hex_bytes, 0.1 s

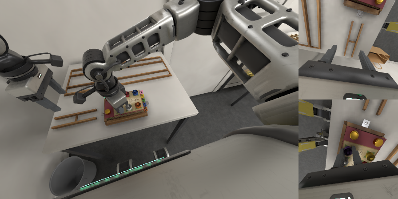R -126 360 207, 0 100 0, -70 0 72, 23. L -333 298 210, 0 100 0, 26 0 -96, 70. Base. Head -17 55. Camera 1205, 0 82 57, 100 0 0

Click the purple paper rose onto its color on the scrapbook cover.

8007FF7E2800800800B088008008008008008005D8800800800800800
